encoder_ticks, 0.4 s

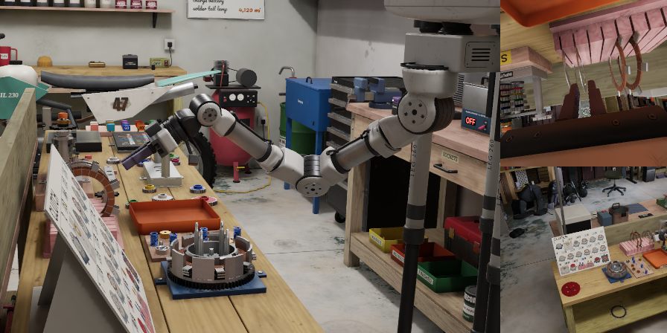R joints 67 52 -52 99 34 -71 13, 872 -297 151, 81 -17 -56, 19 98 -3, 16. Torso joints 673. Base. Camera 1329 1306 511, -43 -88 -22, -90 43 2
2809,2638,1453,3176,2436,1243,2199,16,673,0,0,2048

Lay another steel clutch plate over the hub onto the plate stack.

2776,2648,1466,3099,2440,1287,2191,16,673,0,0,2048
